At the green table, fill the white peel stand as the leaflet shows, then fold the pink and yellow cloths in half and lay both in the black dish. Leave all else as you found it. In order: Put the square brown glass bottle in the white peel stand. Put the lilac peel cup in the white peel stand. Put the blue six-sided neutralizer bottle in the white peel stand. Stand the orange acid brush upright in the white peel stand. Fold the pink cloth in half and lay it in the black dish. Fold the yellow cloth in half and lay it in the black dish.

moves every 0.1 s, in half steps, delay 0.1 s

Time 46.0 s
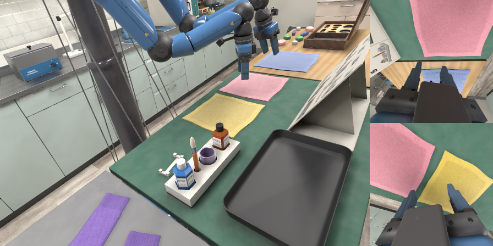C534 R547600467500600500496500400068e470555450 L585593500527596509446507584046e497555526

R508512523500466500500 L494536535492484517500
R506514519500464500500 L492534534491484516500
R504512518501464498500 L490534533491484516500
R504512521501464498500 L490534533492484517500
R506512522500464500500 L493532532494484515500
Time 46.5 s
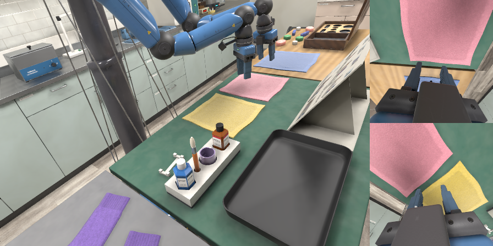C534 R549604473500600500530500405045e472554452 L583604510511599504433504574046e500554530

R507512520500466500500 L496528529493486512500
R506514522500466500500 L496522522494490511500
R506514522500464500500 L496516515497492508500
R506512519500464500500 L497508508499496504500
R504510518500466500500
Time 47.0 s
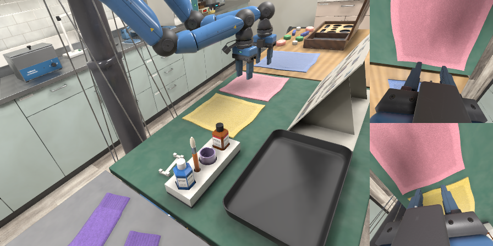C534 R551608479500600500563500423045e475552455 L582610516500600500425500566046e504553534

R504508515500472500500
R503506512500480500500
R502504507501490498500
hold
R498500499500500500500
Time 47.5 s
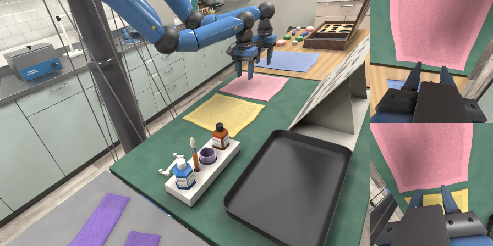C534 R551610482500600500575500434045e476551457 L582610516500600500425500566046e504553534

hold
R499502502 L499502502
R502518504500498500500 L498520506500498500500
R502538507 L498540509500496500500
R502556507500498500500 L500556510
R501562506500496500500 L498562509498498499500
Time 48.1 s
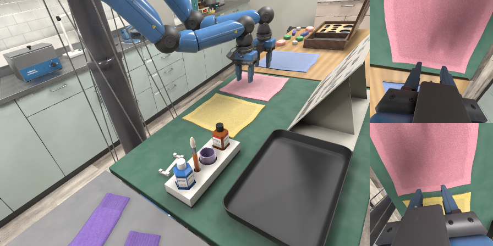C534 R552616483500600500576500435045e476551457 L582616518500600500424500565046e504553534

R499554502 L499552504
R500538500 L499538502
R500528500 L500528500
R498524499 L498524499
R498514499 L500514500
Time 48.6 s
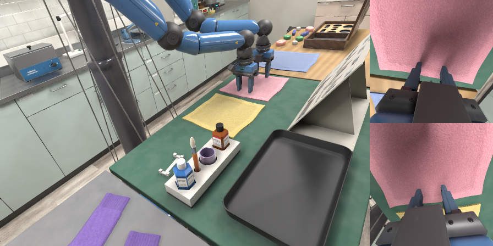C534 R552628483499600500577500436045e479548458 L581629519500600499424500565046e505552535

hold
hold
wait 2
R500502500500500500490 L500502500500498500490
R500502500500500500490 L500502500500498500490
R500500500500500500490 L500502500500500500490
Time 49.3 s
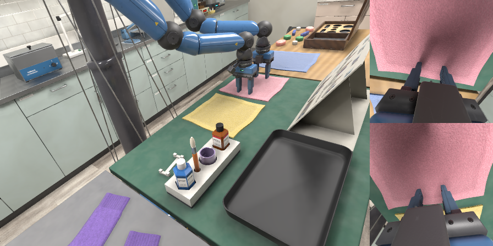C534 R552629483500600500577500436045e479548458 L581629519500600500423500564046e505552534

L500502500500500500490
R500502500500500500490 L500502500500500500490
R500502500500500500490 L500502500500500500490
R500500500500500500490 L500502500500500500490
hold
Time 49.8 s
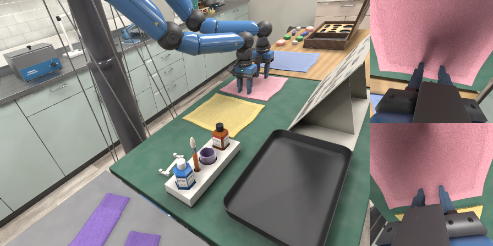C534 R552629483500600500577500436032e479548458 L581629519500600500423500564031e505552534

R500502500500500500490 L498502499500500500490
R500502500500500500490 L498502499500500500490
R500500500500500500490 L500502500500500500491
L500502500500500500491
R500502500500500500492 L500502500500502500491
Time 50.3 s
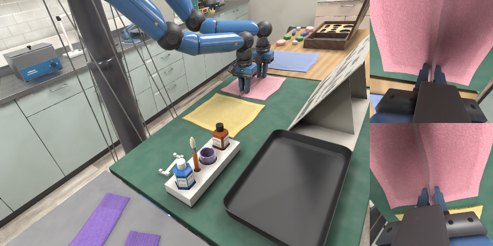C534 R552629483500600500577500436016e479548458 L581629519500600500423500564017e505552534

R500502500500500500492
R500500500500500500492 L499502502500500500495
hold
R501502498500500500495
hold
hold
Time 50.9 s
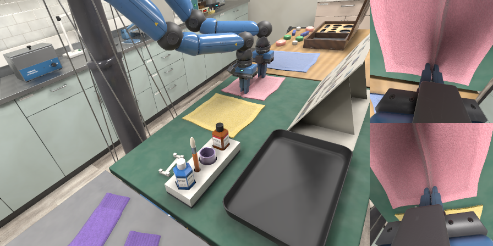C534 R552629483500600500577500436007e479548458 L581629519501600500423501564008e505552534

hold
hold
R500500500
hold
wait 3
R500478500 L498480499
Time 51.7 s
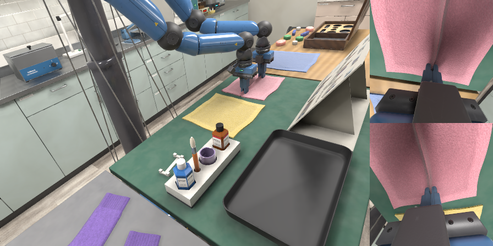C534 R552629483500600500577500436004e479548458 L581629519501600500423501564004e505552534

R500454500 L498456499
R500438500495500494500 L500438500495500494500
R498430499488500486500 L498428499488500486500
R498420499483498482500 L496420502483498482500
R501412496481496478500 L494412501483496480500
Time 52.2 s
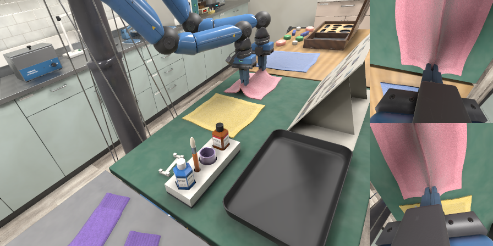C534 R552617483505600496576493436004e474552458 L582617518506600496424507564004e500556536

R501406488480494477500 L491406496481492476500
R498404476480492477500 L488402486481490476500
R493410457486490482500 L481408466486492482500
R484424438491490488500 L473422447492492491500
R482448434495492496500 L472448444495492496500
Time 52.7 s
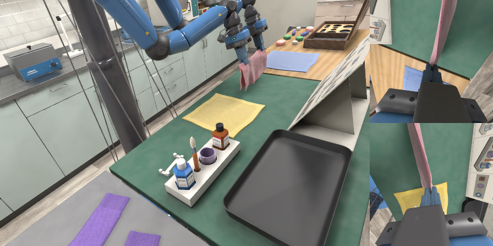C534 R551592478526595482576469444004e465557457 L578592515526595481424532556004e488561539

R485472446498494499500 L477472450498494499500
R493488470 L489488472
L498496493
R500500503
hold
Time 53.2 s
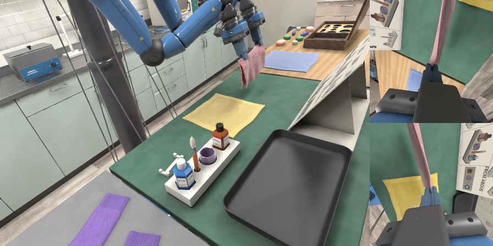C534 R548584466528594481578466447004e462559453 L573584505528594481422534552004e487561536

hold
hold
R500500497 L500500497
L500500497
hold
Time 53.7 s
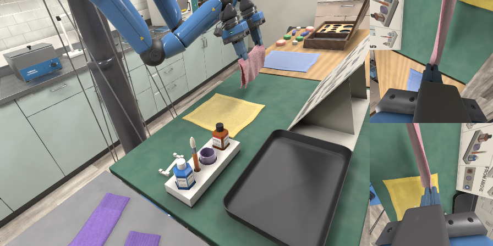C534 R548584467528594481578466448004e462559453 L573584505528594481422534552004e487561536

hold
hold
hold
hold
B502499494
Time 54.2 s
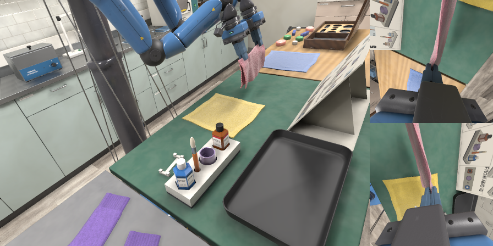C534 R548584467528594481578466448004e462559453 L573584505528594481422534552004e487561536

B507498482
B513496467
R504502495 B519495453
B524493442
R505502494500500500500 B527492435
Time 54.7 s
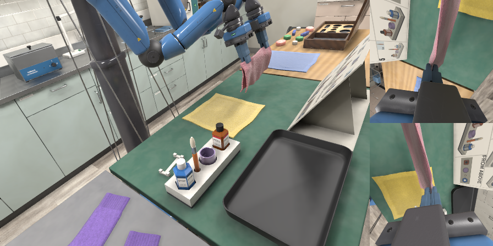C534 R548584453527594478573466441004e462559446 L577584488526594478427534559004e494561527

B527491432
B526492433
B523492438
B520494447
B515495459
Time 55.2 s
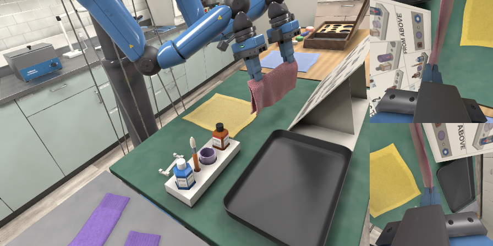C534 R546584413520594473556466425004e460559429 L583584440520594473444534576004e511561499

R498498503 B510497474
hold
hold
hold
hold
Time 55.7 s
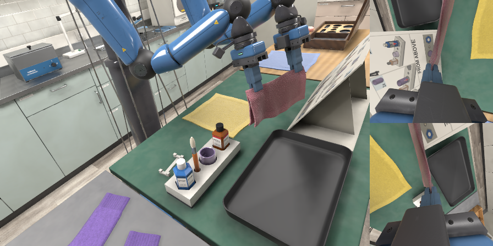C534 R542584400518594471550466420004e458559424 L581584424518594471451534580004e515561489

R500500500500502500500
R501502496
hold
hold
hold
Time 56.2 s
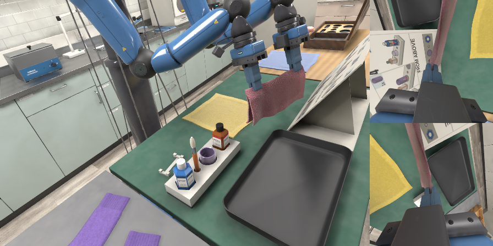C534 R542584400518594471549466420004e458559424 L581584424518594471451534580004e515561489

hold
hold
hold
R503484472498498499500 L501484476498498499500
R506468442497494498500 L502468451497496498500
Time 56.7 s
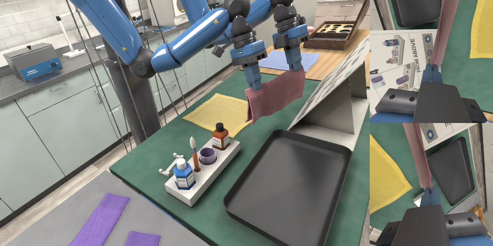C534 R542584400518594471549466420004e458559424 L581584425518594471451534580004e515561489

R504458418495492496500 L497458430495492496500
R498456403494492495500 L488456416494490495500
R486458399492492494500 L476458412494492495500
R472464401492492494500 L463464412492492494500
R454476405492490494500 L445476416492490494500
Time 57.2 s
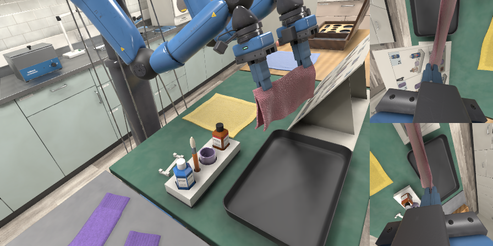C534 R541573375524592468554460426004e459557414 L578573403523592468446540574004e519556475

R447488407492490494500 L437488420492490494500
R465496404492490494500 L455494416492490494500
R494498398494492495500 L486496409494490495500
R530500400492492497500 L522500411494490495500
R561502406492490494500 L549502419492490494500
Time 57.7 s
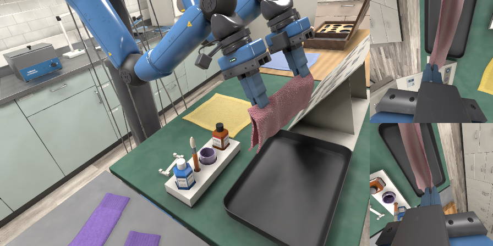C534 R533570348531588465558453434004e457556404 L568570379531588465441547566004e516550462

R577504415492490494500 L564506428492492494500
R578508423492490494500 L569510435494490495500
R575524431493490492500 L566524442492490494500
R566544439493490492500 L556544449493490492500
R542568461493490492500 L532570471493490492500
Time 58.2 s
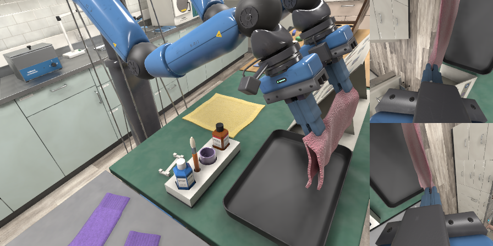C534 R554575326539585464562447442004e469545392 L584575360539585463438553558004e524536449

R519586484493492492500 L510588493495492494500
R503588502496494495500 L497590508496494495500
R493580512 L490578513
R483570520 L482570521
R474562525 L475564526
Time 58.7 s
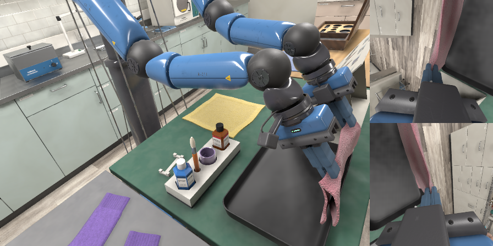C534 R557595322544582464563443447004e467546392 L586595358544582463437557553004e523537450

R467556530 L468556529
R463552532 L463550532
R460548533 L460548533
R459544534497498500500 L459544534
R459540534 L459540534
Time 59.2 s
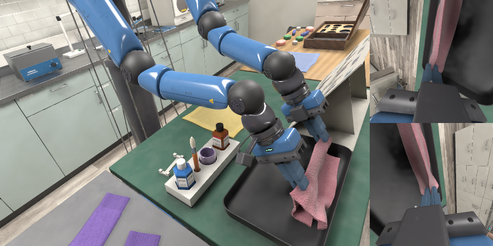C534 R546612331544582463563443447004e456556401 L576612366544582463437557553004e515548460

R459538534 L459538534
R459536534 L459536534
R459536534 L459536534
R462532531 L463532532
R467526528 L467526528
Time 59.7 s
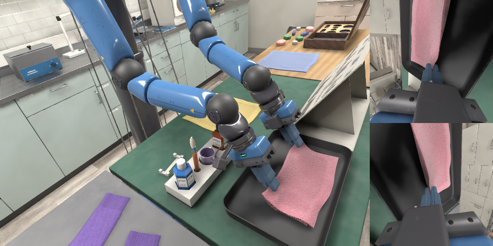C534 R535623341544582463563443448004e445562410 L564623376544582463437557553004e508556470

R481514516 L480514517
hold
R500500500 L500502500499498502500
hold
hold
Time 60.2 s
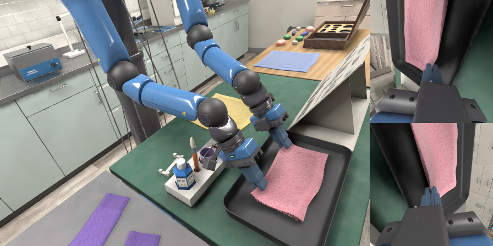C534 R532625344544582463563442448004e442563412 L561625379544582463437557552004e506558473

hold
hold
R500498500 L502498501
hold
hold
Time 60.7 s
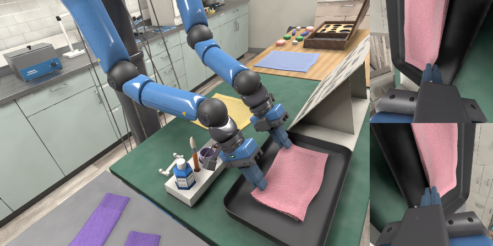C534 R532625344544582463563442448004e442563412 L561625379544582463437557552004e507558473

hold
R500498500500500500520 L499500502500500500520
hold
hold
hold
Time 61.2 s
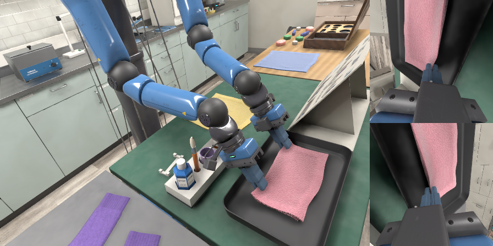C534 R532625343544582463563443448004e443563412 L561626379544582463437557552004e507558473

hold
hold
L500498500
hold
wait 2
R490476510500500500522 L492480507500500500522
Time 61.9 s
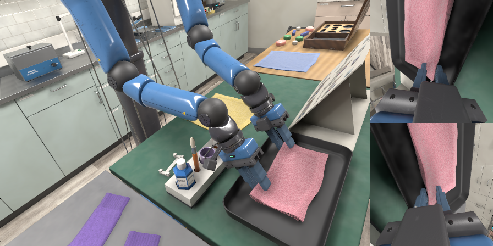C534 R532625343544582463563443448024e443563412 L561625379544582463437557552024e506558473

R481450518 L484458515
R474434528503500502500 L478446523502500501500
R473428540507502508500 L473446532505500504500
R480430560510502510500 L471456556508502509500
R488434579512502514500 L472470577512502514500
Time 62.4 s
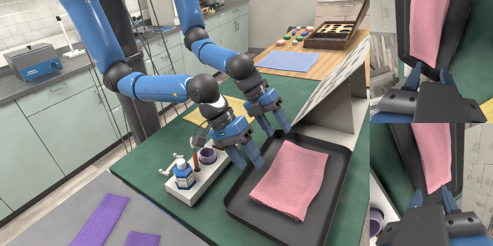C534 R526608353540585466565448445046e436565417 L555613388541585466435553554046e502562482

R496444592514502515500 L474482591514502515500
R501450601514502515500 L476488595514502515500
R502458607514502515500 L477494598514502515500
R501466608514502515500 L477496598515502516500
R492476610515502516500 L478498599515502516500
